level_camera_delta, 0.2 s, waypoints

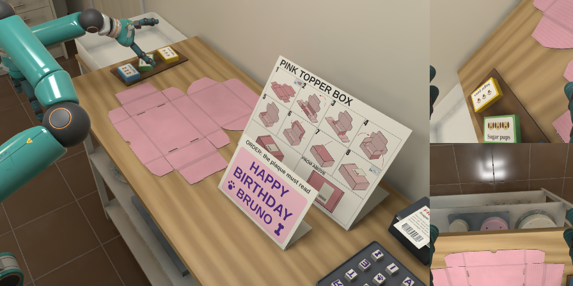R -475 667 851, 0 100 0, -56 0 83, 126, tips 0 -75 146, 12 74 147, -12 74 147. L -216 746 1274, 68 58 45, 1 60 -80, 126, tips 0 75 145, 12 -74 147, -12 -74 147. Base. Camera 912, 0 69 72, 100 0 0

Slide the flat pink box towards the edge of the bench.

R523502502505510503500 L501503501 B500500500
